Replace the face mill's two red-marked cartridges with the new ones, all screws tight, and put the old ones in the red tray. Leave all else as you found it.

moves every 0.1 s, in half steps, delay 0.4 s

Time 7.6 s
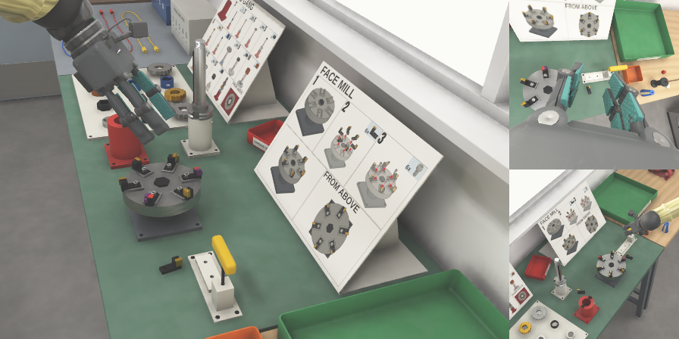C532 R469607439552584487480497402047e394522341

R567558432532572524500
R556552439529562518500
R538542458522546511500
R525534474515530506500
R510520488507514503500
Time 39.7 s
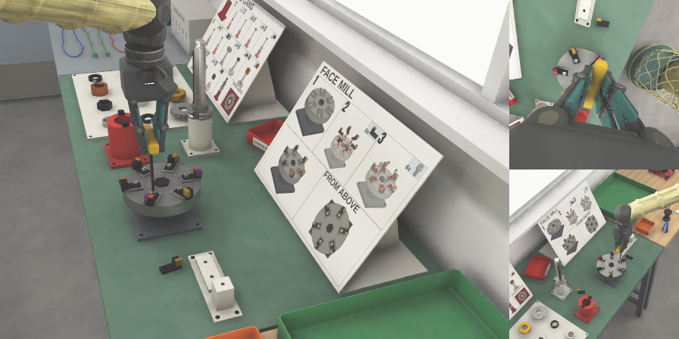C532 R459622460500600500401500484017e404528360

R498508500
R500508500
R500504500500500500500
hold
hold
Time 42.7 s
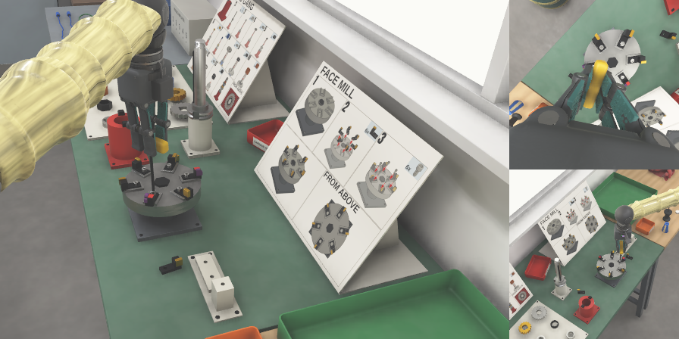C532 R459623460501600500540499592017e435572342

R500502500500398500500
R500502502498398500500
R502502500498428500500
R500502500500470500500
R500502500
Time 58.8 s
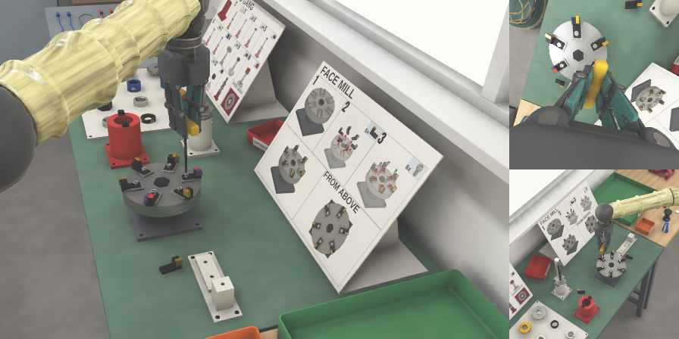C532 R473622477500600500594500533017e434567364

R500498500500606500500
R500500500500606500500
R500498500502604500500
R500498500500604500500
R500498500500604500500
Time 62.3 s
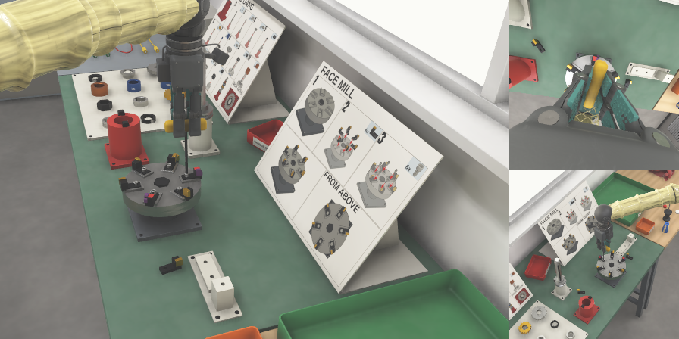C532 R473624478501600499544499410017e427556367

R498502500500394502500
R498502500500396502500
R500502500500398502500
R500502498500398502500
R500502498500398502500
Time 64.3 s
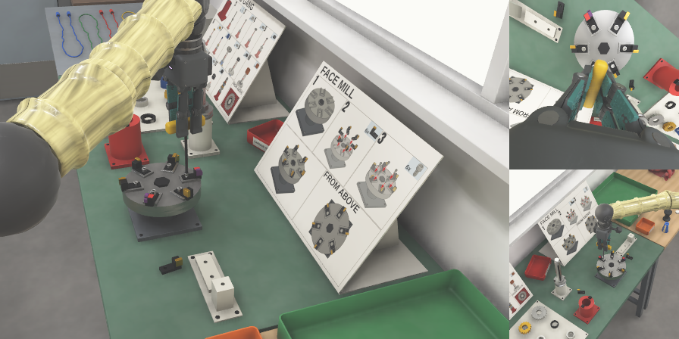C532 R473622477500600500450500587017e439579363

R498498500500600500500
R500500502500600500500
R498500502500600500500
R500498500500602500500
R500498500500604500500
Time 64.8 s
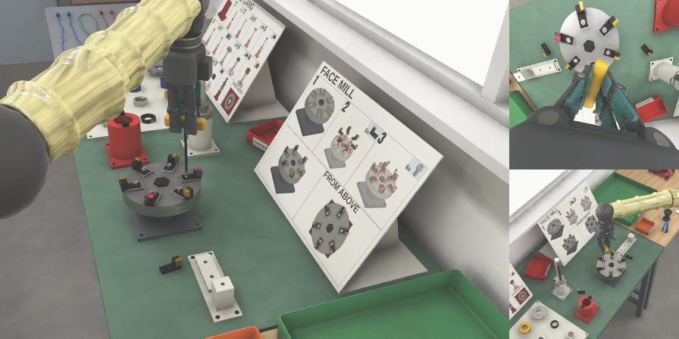C532 R473622477500600500543500590017e437573363

R500498502500604500500
R498498500500604500500
R500498500500606498500
R500498500500606498500
R500500500500604500500
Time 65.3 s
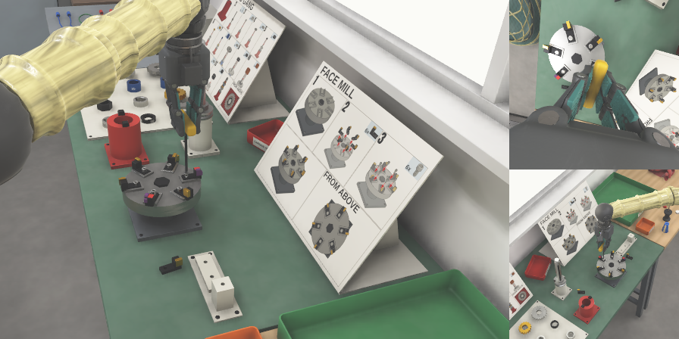C532 R473622478500600500599500513017e433566364

R500500500500604500500
R500498500502606500500
R498498500502606500500
R500498500500606500500
R500500500498606500500
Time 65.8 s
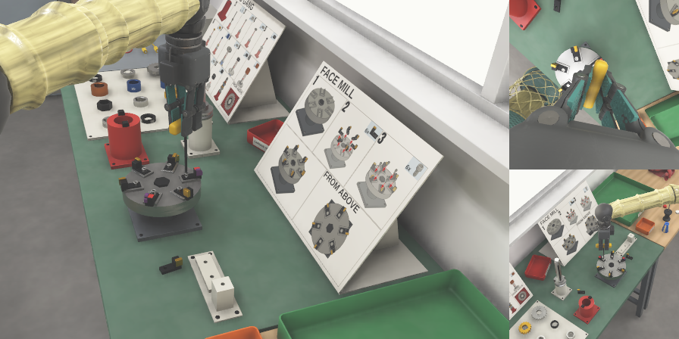C532 R473622478500600500564500423017e428558366

R500498500500606500500
R500498500500606498500
R500498500500610498500
R498498500500610500500
R498500498500610500500
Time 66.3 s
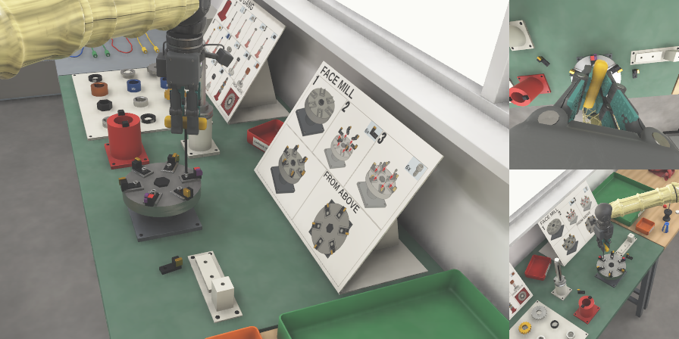C532 R473622478500600500478500403017e422548370

R500498498500610500500
R500498500500596500500
R498500502500554500500
R500502500
R500504498500502500500
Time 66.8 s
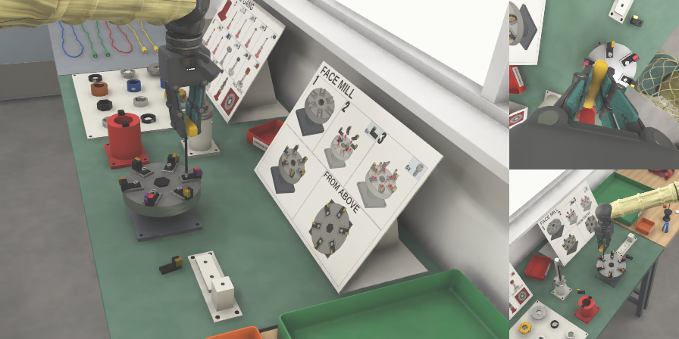C532 R473622477500600500404500472017e413538376

R500504500
R498506502
R498508500
R500506500
R500504500500500500500
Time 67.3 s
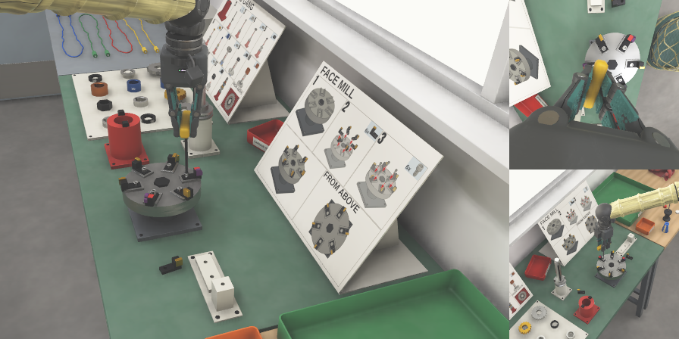C532 R473623477500600501400500496017e410536378

hold
hold
R500502500500454500500
R500502500500408500500
R500502500500394502500
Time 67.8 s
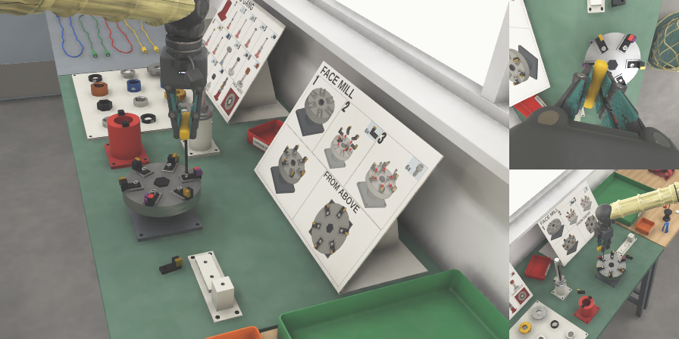C532 R473623477500600500400500496017e410536379

R500502500500392502500
R500502500500392502500
R500502500500392502500
R500502500502392502500
R500502500502392502500
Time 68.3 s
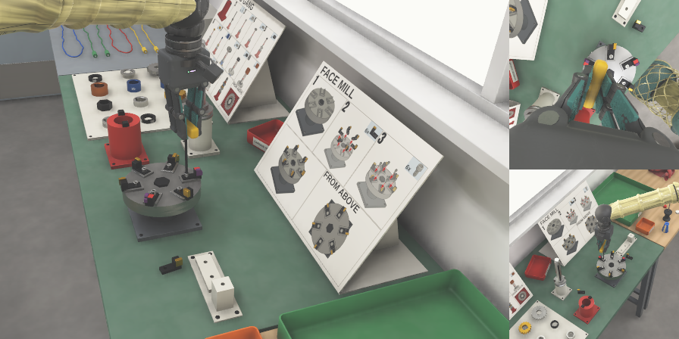C532 R473623478501600499438500422017e418544373

R500502500500392502500
R500502502500392502500
R500502500500392502500
R500502500500392502500
R498502500500392502500
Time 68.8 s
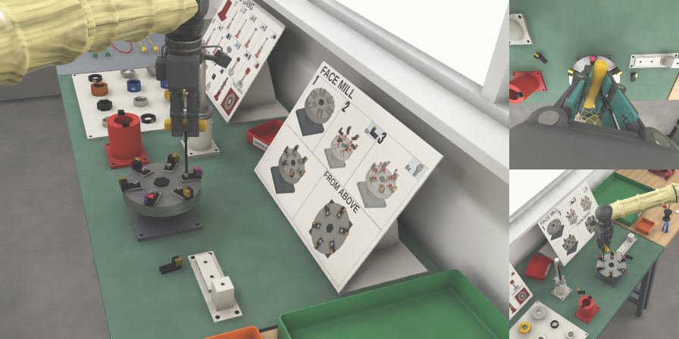C532 R473623478501600500535499406017e426554368

R498502500500392502500
R500502500500394502500
R500502500500396502500
R500502500500398502500
R498502498500398500500
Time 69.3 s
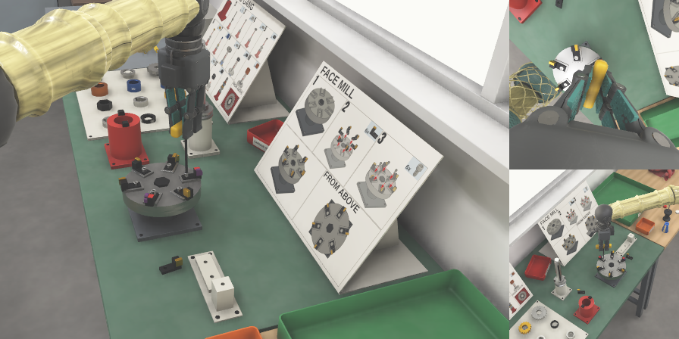C532 R473623478501600499596499471017e431563365

R500502498502396502500
R500502498500396502500
R500502500500396502500
R498502500500396500500
R500502500500398500500
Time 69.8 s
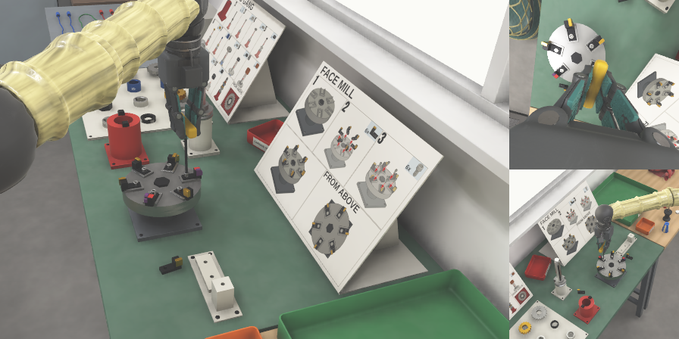C532 R473623477500600500570500571017e436571363

R500502500500398500500
R500502500500396500500
R500502500500396500500
R500500500500420500500
R500494500500470500500
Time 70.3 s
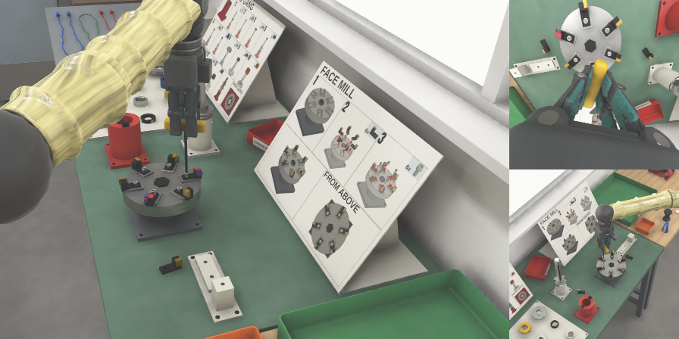C532 R473623477500600500480500598017e438578363

R500490500500510500500
R500488500500532500500
R500492500500554500500
R500496502500578500500
R498498502500594500500
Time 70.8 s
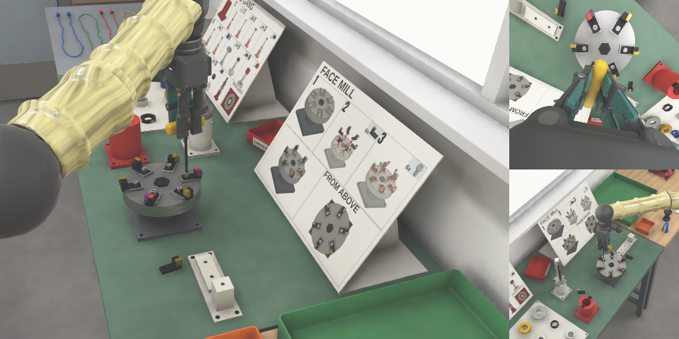C532 R473622477500600500447500585017e439580363

R498498500500600500500
R498498500502600500500
R500500500502598498500
R500500500500600500500
R498498502500602500500
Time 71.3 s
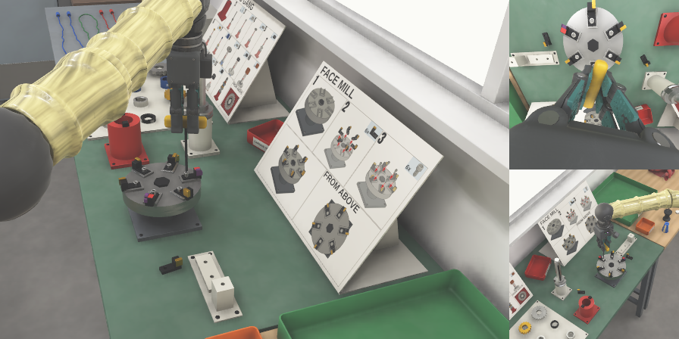C532 R473622477500600500516500599017e437575364

R498498500500604500500
R500498500500604500500
R500498500500606500500
R500500500500606500500
R500500500500604500500
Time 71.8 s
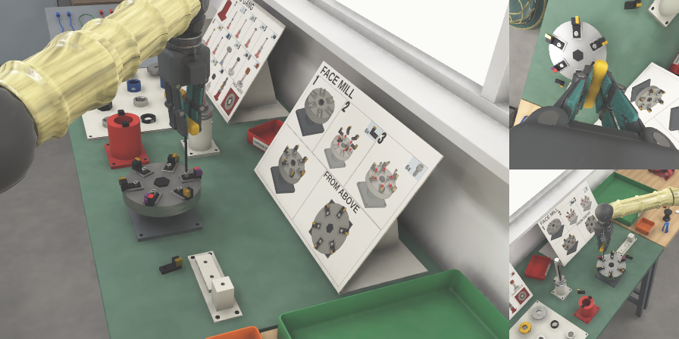C532 R473622478500600500594500533017e434568364

R500498500500604500500
R500498500500606498500
R500498500500606498500
R498498500500606500500
R500498500500604500500
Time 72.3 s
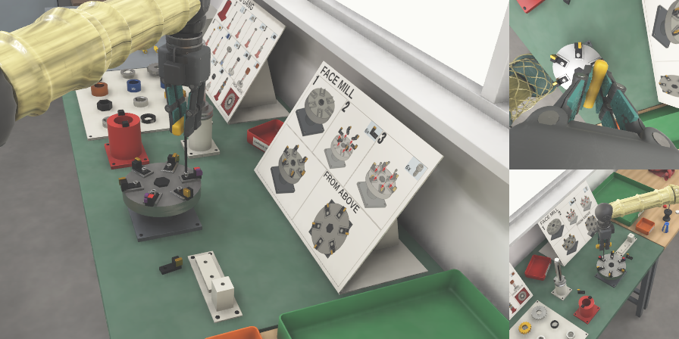C532 R473622478499600500584500446017e429560366

R500500500500604500500
R500498500500606498500
R500498500500608498500
R498498500500610500500
R498498498500610500500
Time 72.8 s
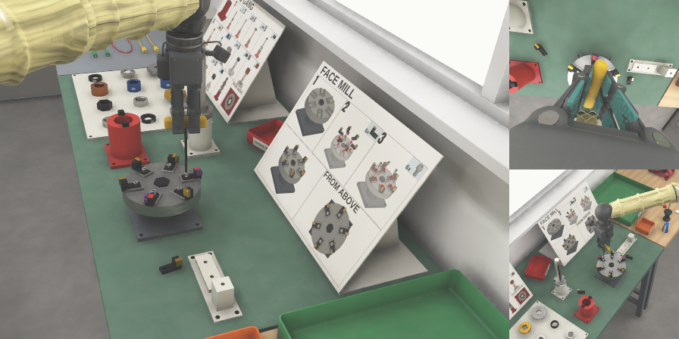C532 R473622477500600500498500400017e423550369

R500500500500610500500
R500498500500610498500
R498498500500596498500
R498500500500554500500
hold
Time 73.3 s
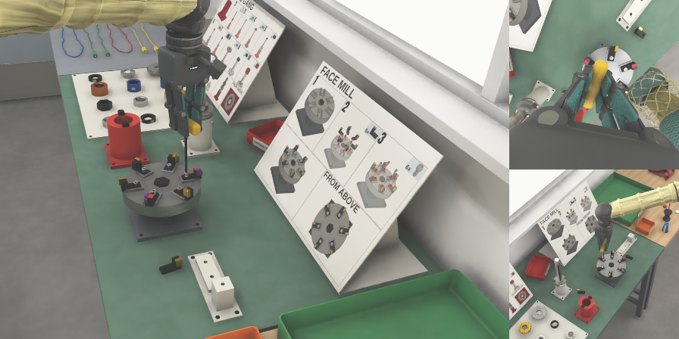C532 R473622477500600500408500462017e415540375

R502504500
R500506500500500500500
R498506500
R498508500
hold
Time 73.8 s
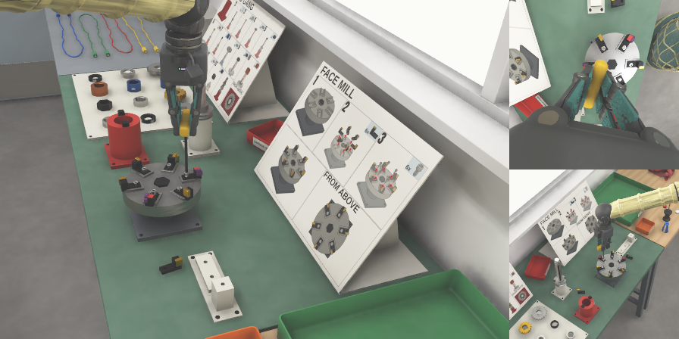C532 R473622477500600500400500495017e410536379

hold
R500502500500452500500
R500502500500404500500
R502502500500390502500
R500502500500388502500
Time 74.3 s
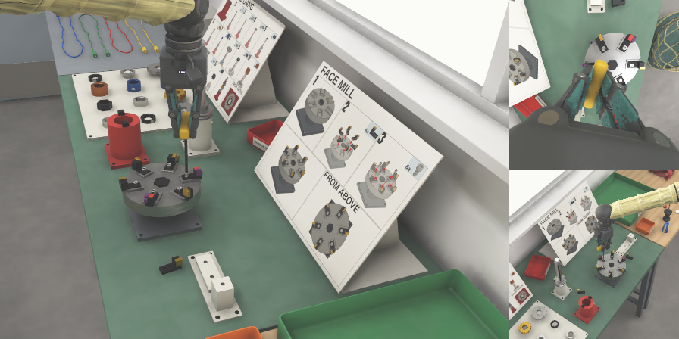C532 R473623477500600500400500496017e410536379

R500502500500388502500
R500502500500388502500
R500502500502390502500
R500502500502392502500
R500502500500392502500
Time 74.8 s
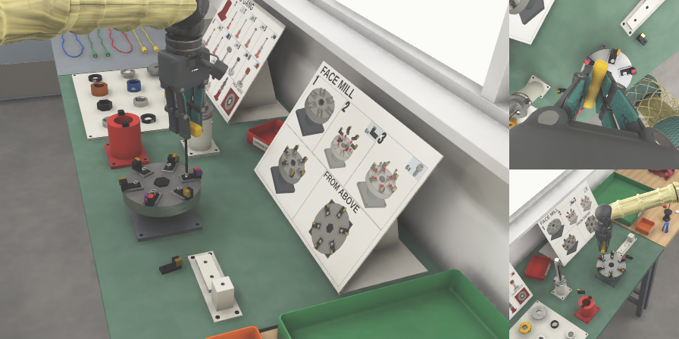C532 R473623478501600499458500409017e420546372

R500502502500392502500
R498502500500392502500
R498502500500394500500
R498502500500394502500
R500502500500392502500
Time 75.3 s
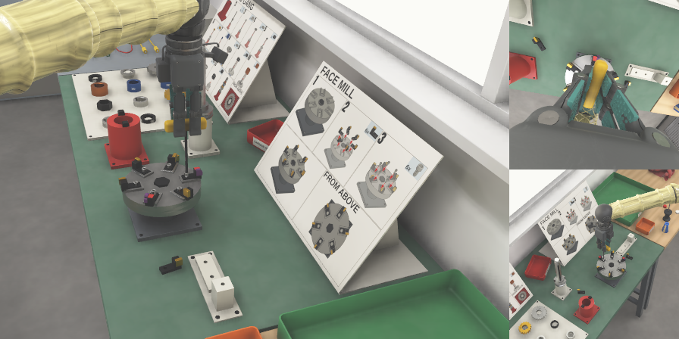C532 R473623478500600499556499417017e427557367

R500502500500392502500
R500502500500392502500
R498502500500394502500
R498502500500396502500
R500502498500398502500
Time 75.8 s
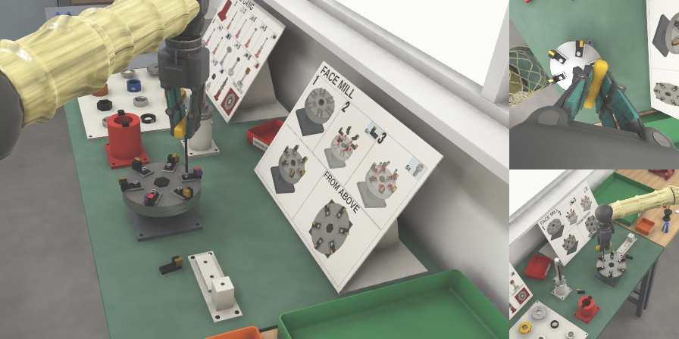C532 R473623478500600500600500505017e433565365

R500502498500398502500
R500502500500398500500
R498502500500398500500
R500502500500398500500
R500502500500398500500
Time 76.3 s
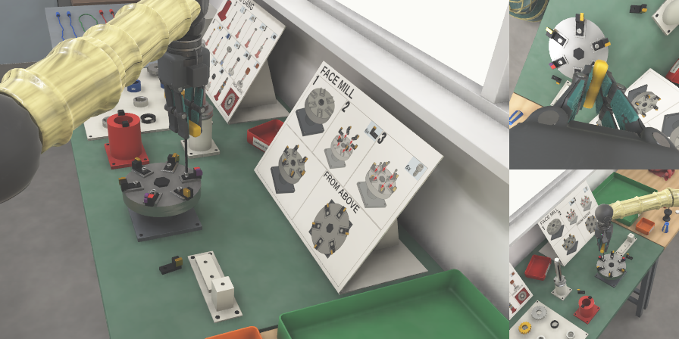C532 R473623477500600500559500580017e436573363

R500502500500398500500
R500502500500396500500
R500502500500398500500
R500502500500422500500
R500502500500462500500
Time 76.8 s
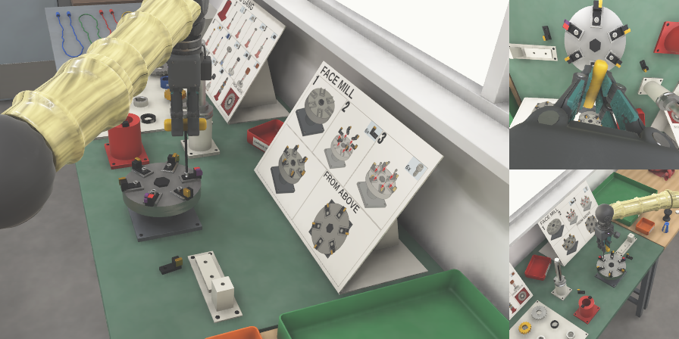C532 R473623477500600500467500594017e439579363

hold
hold
R500496500
R501486496500502500500
R507472479500520500500
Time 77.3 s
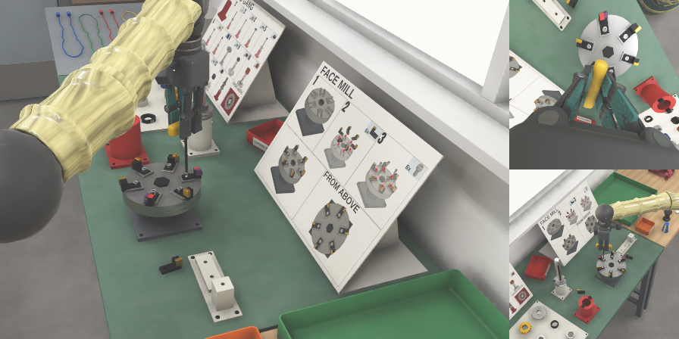C532 R473623477500600500422500563017e440582363

R514464458500542500500
R524472426500568500500
R532486402500590500500
R537498392500600500500
R537508390500602500500
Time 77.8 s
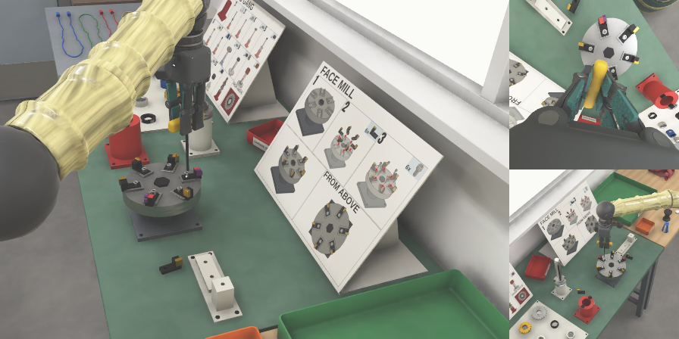C532 R475618472500600500433500575017e439579359

R537516392500604500500
R537520392500604500500e486508417
R535526394500600502500
R534534398500598502500
R531536409498588500500
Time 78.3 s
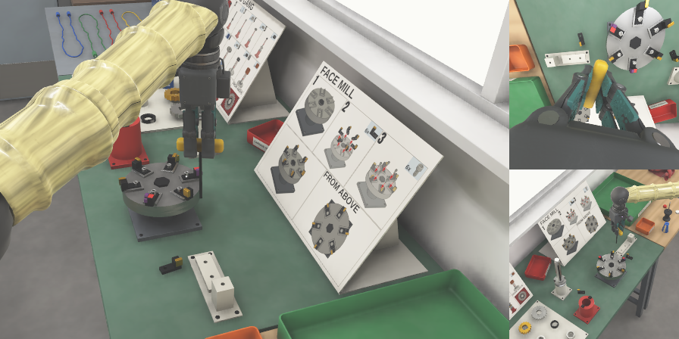C532 R484619444501600500521500598017e435576335

R526540426498572500500
R515540451500548500500
R508534473500526498500
R503520490498512498500
hold
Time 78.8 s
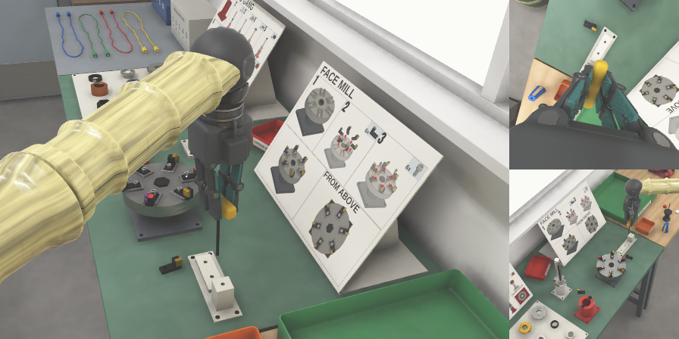C532 R493628417500600500588500548017e431580315

R498498502500500500500
hold
hold
hold
R498498502
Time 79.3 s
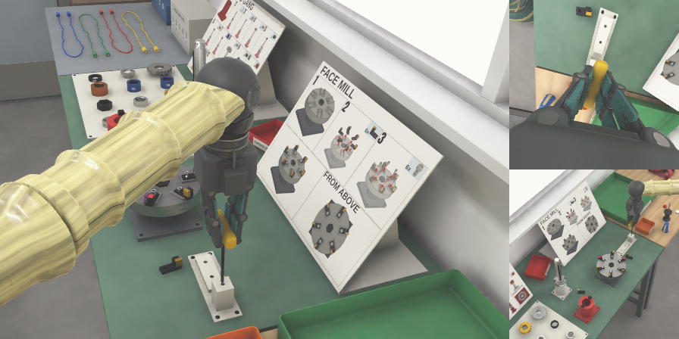C532 R495633413500600500593500536017e430582312

R499498504
hold
hold
hold
hold
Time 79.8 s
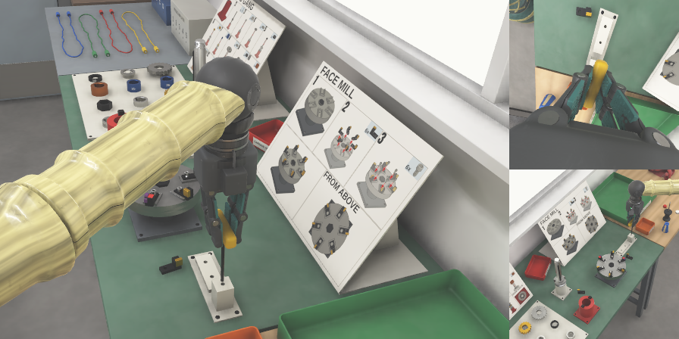C532 R495633414500600500593500536017e430582312

R500502500
R500506500
R498508500
R498510500
R500510502
R500510502
R500500500
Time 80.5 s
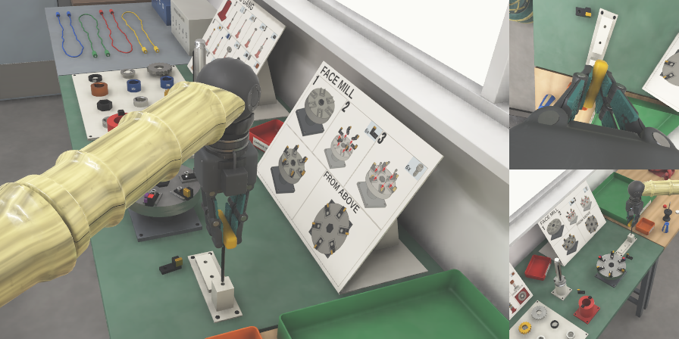C532 R495635414500600500593500536017e431582312

R500500500
hold
R498498502
hold
hold
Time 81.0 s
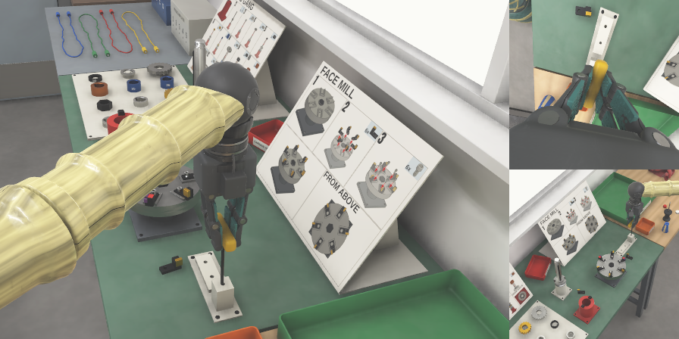C532 R495635413500600500593500536017e431582312

hold
R500496500
hold
hold
hold
R500502500
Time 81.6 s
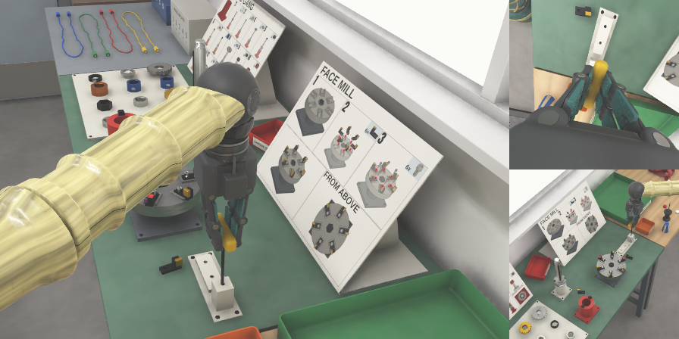C532 R495635414500600500593500536017e431582312

R500506500
R498510500
R498510502
R498510502
R500510500
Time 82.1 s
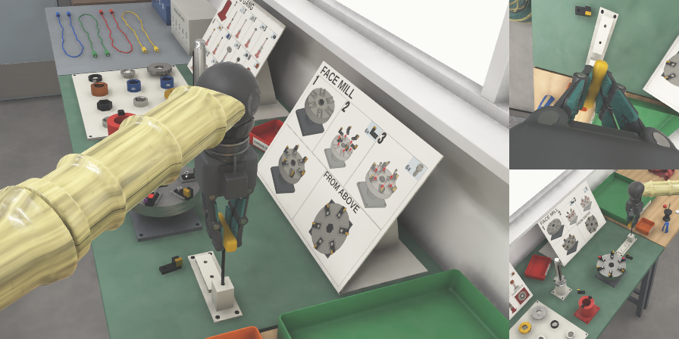C532 R495636413500600500593500536017e431583312

R500510500
R500510500
R498510500
R498510500
R498510502
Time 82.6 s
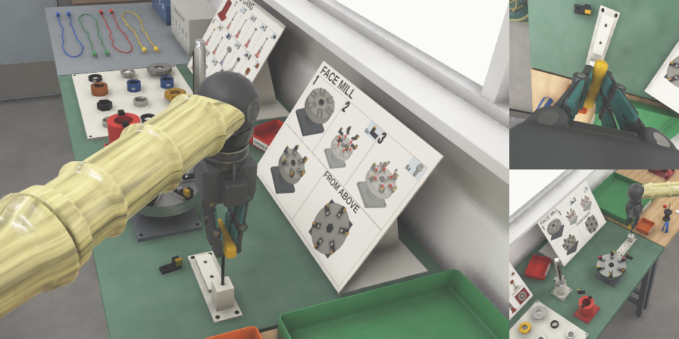C532 R495639413500600500593500536017e431584312

R498510502
R500510500
R500510500
R498510500
R498510502
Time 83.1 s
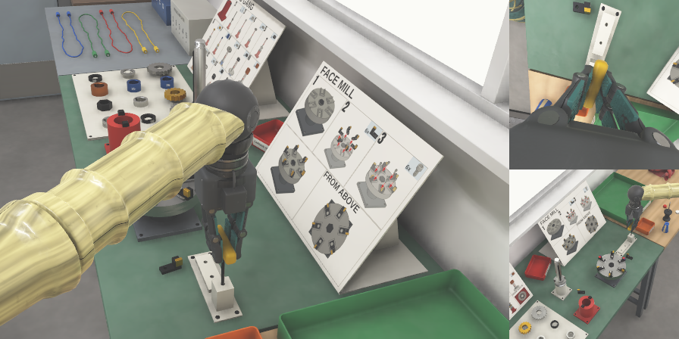C532 R495642414500600500593500536017e431585312

R498510502
R498510500
R500510500
R500508500
hold
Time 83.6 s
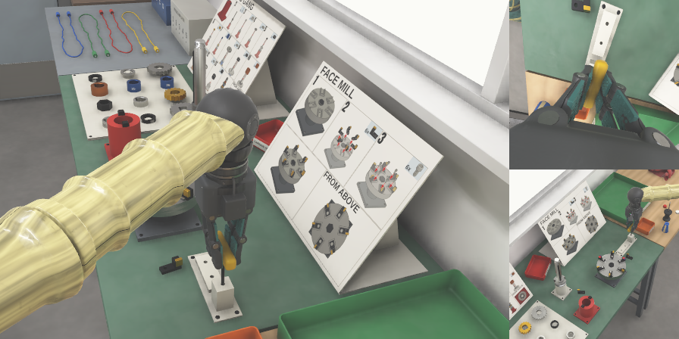C532 R495645414500600500593500536017e432586312

hold
R498502500500500500517
hold
hold
R500498502
hold
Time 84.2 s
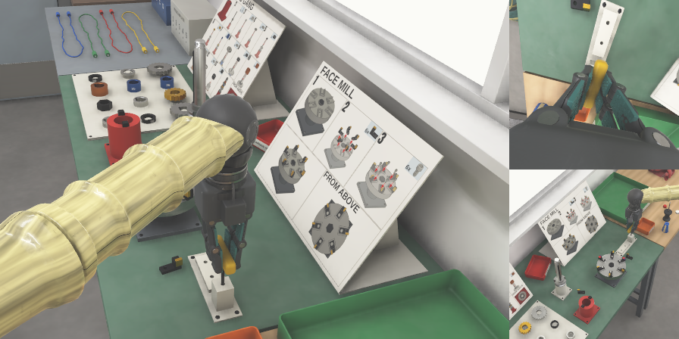C532 R495647413500600500593500536017e432586311

hold
hold
hold
R500486500
R500470500
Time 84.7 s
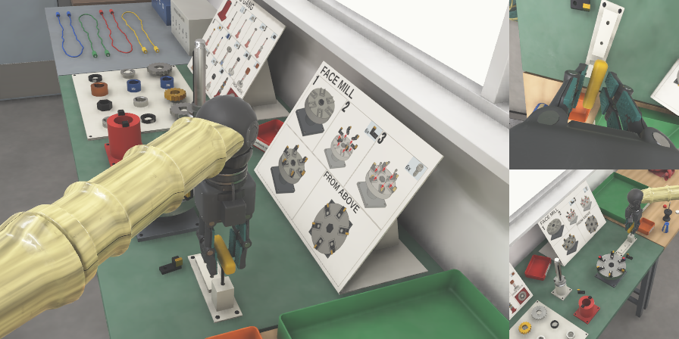C532 R495647414500600500593500536034e432587311

R498454502
R495448505500500500488
R483454523500506500500
R468466547500514500500
R450482574498522500500
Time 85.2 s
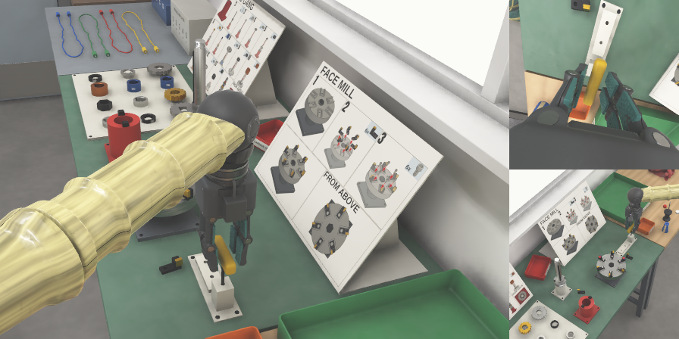C532 R495641413500600500593500536034e431584312

R435492592498528500500e509478551
R430500601500530500500
R430506601502530500500
R429512599502530500500
R431514597500530500500
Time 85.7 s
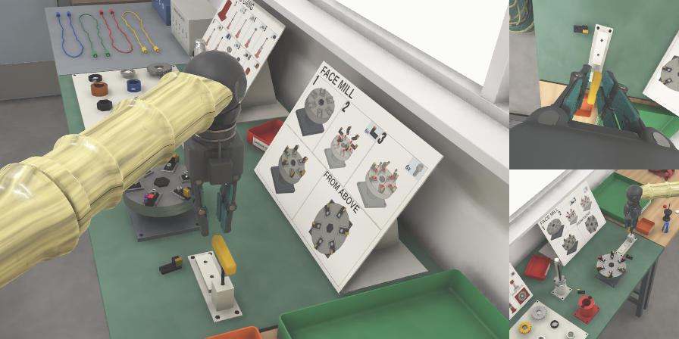C532 R486634426500600500597500524022e432578321

R438518590500526502500
R447524578502522502500
R461528554502516500500
R477526534502510500500
R488514516
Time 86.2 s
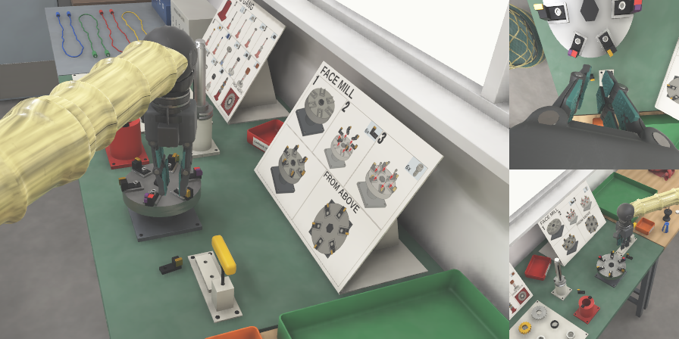C532 R466637455500600499600500493022e434571340

R497504505500502500500
hold
R500500500
hold
hold
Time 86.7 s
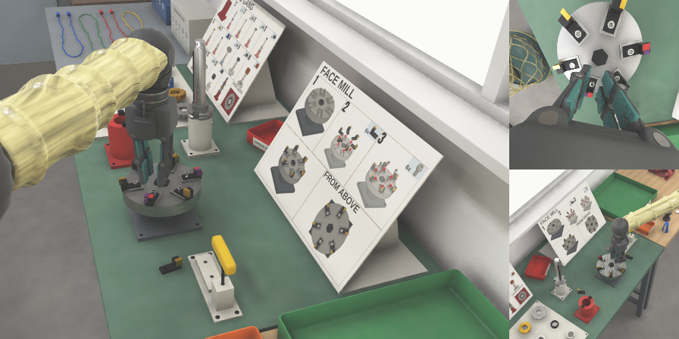C532 R460642464500600500599500484022e435571348

R500500498
hold
hold
hold
R500512500
R500524500
